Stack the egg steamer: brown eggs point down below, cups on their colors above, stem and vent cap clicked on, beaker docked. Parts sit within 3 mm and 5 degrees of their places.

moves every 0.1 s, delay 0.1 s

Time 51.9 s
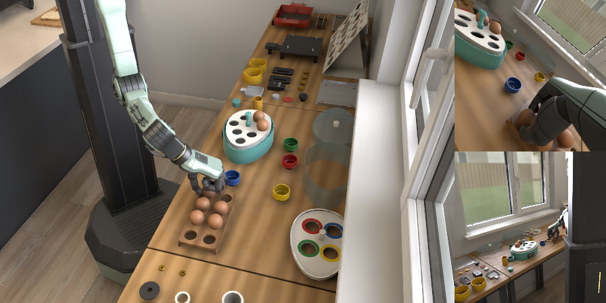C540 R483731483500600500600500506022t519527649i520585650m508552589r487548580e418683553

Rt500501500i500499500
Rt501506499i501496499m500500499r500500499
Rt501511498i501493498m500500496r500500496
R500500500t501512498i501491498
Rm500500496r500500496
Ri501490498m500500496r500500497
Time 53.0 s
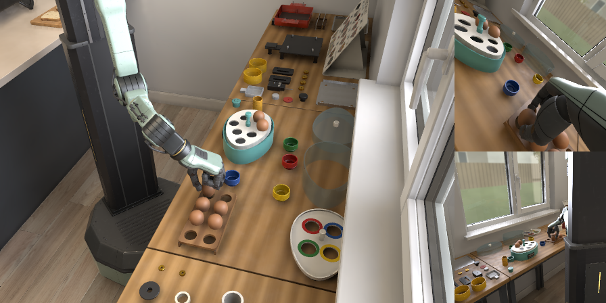C540 R484723484500600500600500507020t520529649i520583650m508553580r487549572e418683553

R513459538500493501500m500501497r500501497
R516466547501491501500
R518472551501490500500
R518475552501489500500r500502499
R518477554502488500500
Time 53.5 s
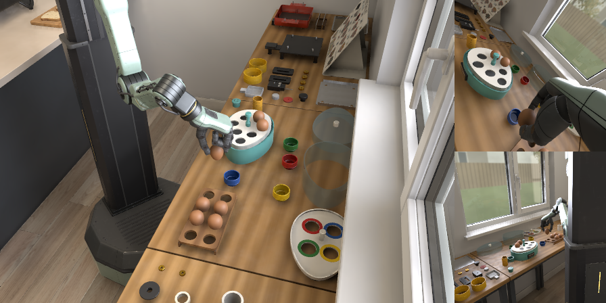C540 R492703507500600499597500522021t520529649i520583650m508554576r487550568e421685560

R519479555502488500500
R520482556501488500500
R520485557501487500500
R520488558501487500500
R520493558501487500500
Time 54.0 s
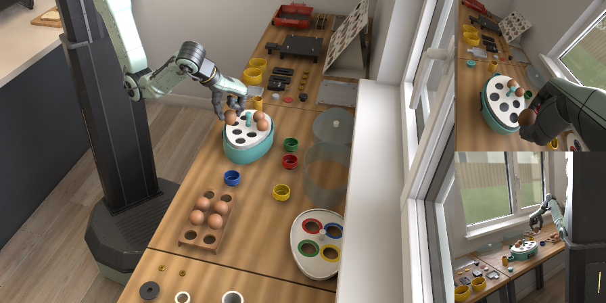C540 R502692538500600499590501544021t520529649i520583650m508554576r487552567e426685567

R520501558502486500500
R520510556502486500500
R517526547501488500500
R513540537501491499500
R507541522501495499500
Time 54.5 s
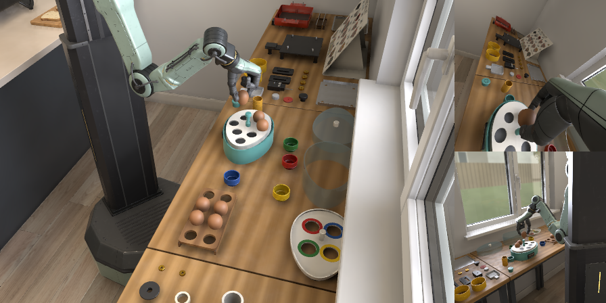C540 R512699567499600499577501564021t520529649i520583650m508554576r487552567e425687576

R502534508501498499500
R500520501
R499508500
hold
hold
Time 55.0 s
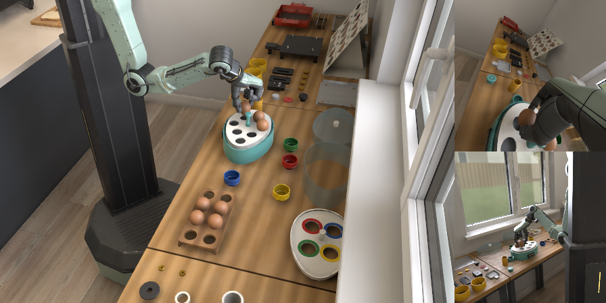C540 R513711570500600500575500567021t520529649i520583650m508554576r487552567e421688578

hold
R500508500
R500515500
R499515500
R499512500
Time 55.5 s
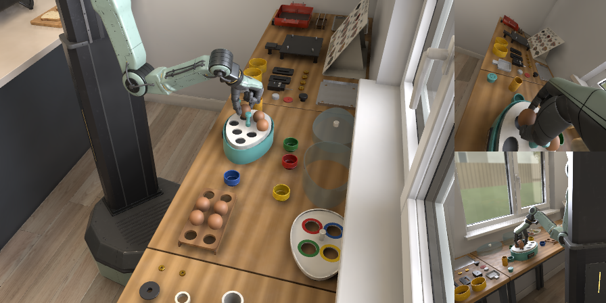C540 R513715570500600500575500567021t520529649i520583650m508554576r487552567e420688578

R500509500500500500500
R500506500
R500503500
hold
hold
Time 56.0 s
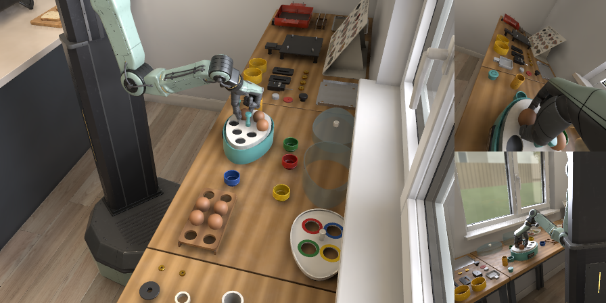C540 R513718570500600500575500567021t520529649i520583650m508554576r487552567e419688579

Rt500508498i501493499
Rt500503500i500498500
Rt500499500i500501500
hold
Rt500499500i500501500
Rt500499500
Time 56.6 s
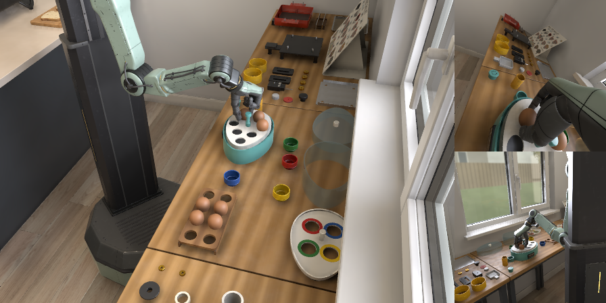C540 R513719570500600500575500567023t519527649i520585650m508554576r487552567e419688579

Rt500497500i500503500
Rt500496500i500503500
Rt500496500m500499503r500499502
Rt500498500m500499507r500497507
Rm500498509r500497508
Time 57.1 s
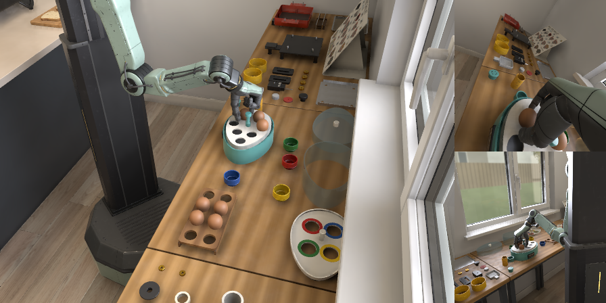C540 R513719570500600500575500567029t519523649i520588650m508553579r487550570e419688579

Rm499500507r500498508
Ri500501500m499500506r500499505
Rr500500503
Rr500500502
R500497500t501499500i500501500m500501501
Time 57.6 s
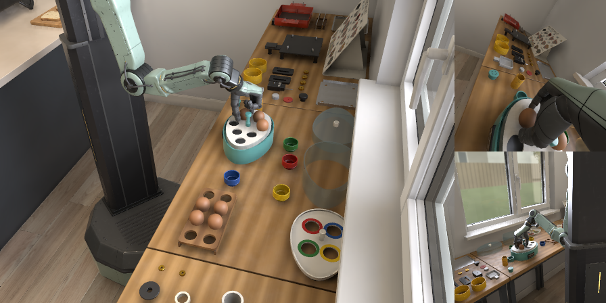C540 R513719570500600500575500567029t519523649i520590650m508552588r487548579e419688579

R500482500t501498500i500502500m500501501
R499465498t500498500
R495459486500501501500
R490462472500502501500
R486476457500503500500
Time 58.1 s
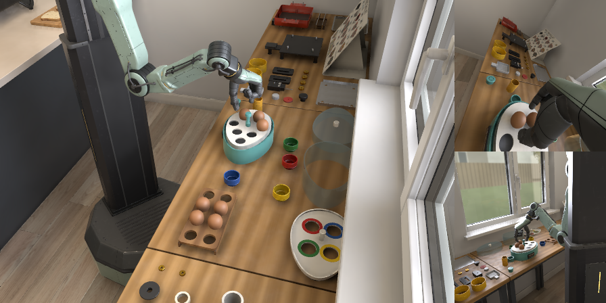C540 R511702564500600500576500565032t520521649i520592650m508553589r487548580e424687575

R482491446500504501500
R480500442501505501500
R480504442500504501500
R480507442499504501500
R481509442499505500500
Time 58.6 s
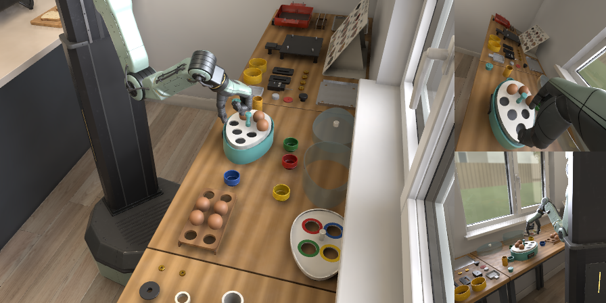C540 R501701533500600501581499559032t520521649i520592650m508553589r487548580e425685564

R480510441499505500500
R480511442499505501500
R480512443499505501500
R481513442499504501500
R481514442499504500500
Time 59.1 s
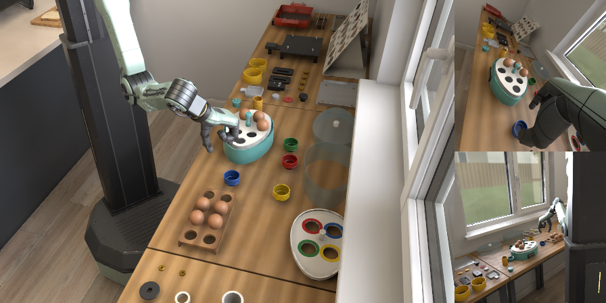C540 R490707501500600501586500552032t519521649i520592650m508553589r487548580e425680549

R480515443499505500500
R480517444499505501500
R482519447499504501500
R486520459498503500500
R490520473498502500500
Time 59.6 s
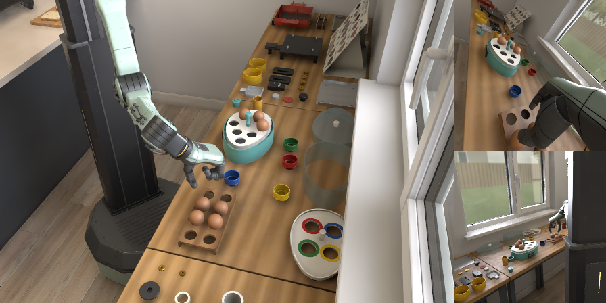C540 R481717473500600501589499545032t519521649i520592650m508553589r487548580e424672533

R495513487
hold
R500500500
hold
hold
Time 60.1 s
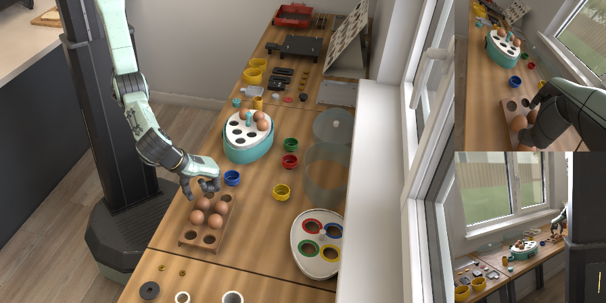C540 R479720470500600500590500544032t519521649i520592650m508553589r487548580e424671531

R501510499500501500500
R501520499
R500523500
R500521500t500503500i500499500
R500514500t500506500i500495500
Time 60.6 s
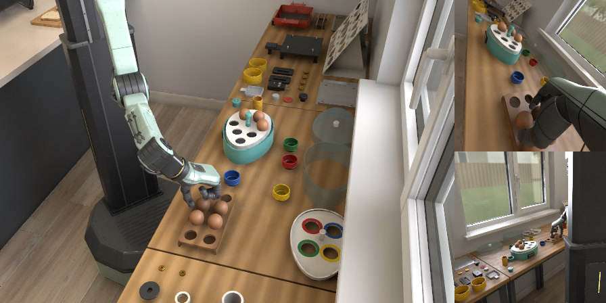C540 R480729469500600500590500544032t520521649i520592650m508553589r487548580e424671531

R500506500t500509500i500492500
Rt500505500i500490500
Rt500500499i500495500
Rt500502499i500499499
Rt500506499i500496499m500500499r500500499
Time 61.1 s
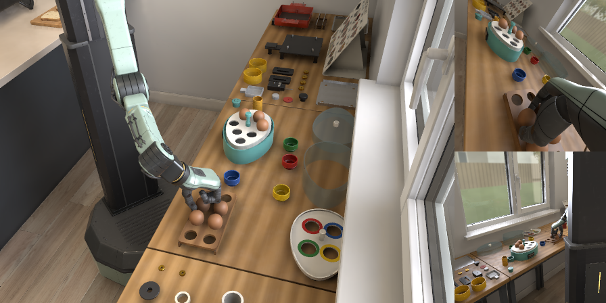C540 R480731469500600500590500544023t520526648i520585650m508553589r487548580e424671531

Rt501510498i501492498m500500496r500500496
Rt501511498i501491498
Rm500500496r500500496
Rm500500496r500500497
R500498500m500500496r500500497
